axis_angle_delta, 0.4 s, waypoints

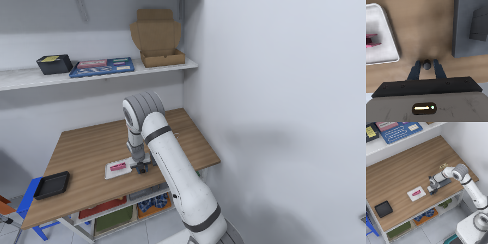R 561 144 12, 0 0 -100, -7 -100 0, 34. Base. Camera 4 117 768, 73 -30 -61, -38 -92 0

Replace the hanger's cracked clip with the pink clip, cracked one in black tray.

position: 0.0 0.0 2.0
base: 0.0 0.0 0.0
